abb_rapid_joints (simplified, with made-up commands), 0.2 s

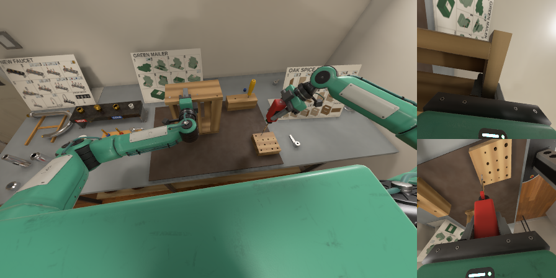R joints 38 75 -42 110 104 -73 -57, 503 -362 227, 6 52 -85, -99 13 0, 42. L joints 55 23 -85 110 -33 -85 -3, 638 14 276, 100 -1 0, 0 0 100, 18. Torso joints 786. Base. Head -9 58. Camera 124 -12 702, 52 -8 -85, -15 -99 0
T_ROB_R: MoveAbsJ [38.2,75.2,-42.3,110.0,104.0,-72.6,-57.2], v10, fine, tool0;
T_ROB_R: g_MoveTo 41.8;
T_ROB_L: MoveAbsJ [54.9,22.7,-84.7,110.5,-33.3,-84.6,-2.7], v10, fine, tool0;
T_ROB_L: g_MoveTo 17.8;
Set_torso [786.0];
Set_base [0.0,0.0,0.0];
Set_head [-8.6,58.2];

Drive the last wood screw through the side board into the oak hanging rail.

T_ROB_R: MoveAbsJ [39.8,75.5,-41.2,110.4,105.2,-74.6,-56.1], v150, fine, tool0;
T_ROB_R: g_MoveTo 31.8;
T_ROB_L: MoveAbsJ [54.8,22.6,-84.8,110.4,-33.9,-84.6,-2.5], v20, fine, tool0;
T_ROB_L: g_MoveTo 0.0;
